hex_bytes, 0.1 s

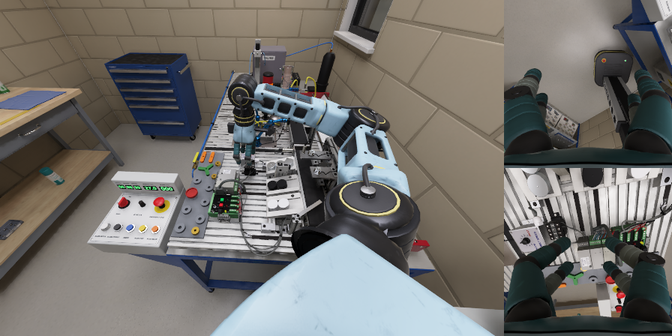R -20 393 438, 1 100 -1, -20 0 -98, 42, tips 19 -29 131, 19 29 131, -19 29 131, -19 -29 131. L -444 266 -69, 0 100 0, 70 0 72, 112, tips 19 66 131, 19 -66 131, -19 -66 131, -19 66 131. Base. Head -46 46. Camera 571, 0 72 70, 100 0 0

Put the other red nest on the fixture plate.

6E486E8298097FE7C39FF800800800800800800800800800800800800800800800800800800000800800800800800800800800800800800800800800800800800
